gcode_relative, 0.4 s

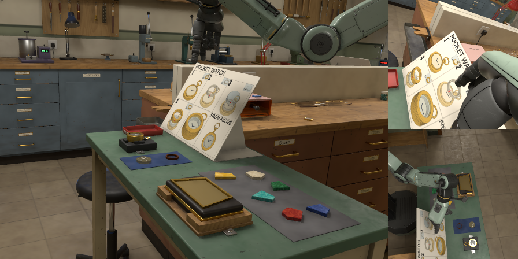R 544 -500 312, 8 -7 -99, -67 -74 0, 80, tips 20 -13 147, 20 120 150, 8 53 91, -13 47 84. Base. Camera 1174 583 404, -48 -84 -26, -87 49 6

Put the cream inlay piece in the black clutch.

G91 G1 X-3.3 Y23.6 Z-19.0 A-0.6 B1.2 C12.7 S66.7
M100 (thumb) 0.4 10.4 1.3
M100 (index) -0.5 -14.7 2.0
M100 (ring) -0.1 1.1 -3.4
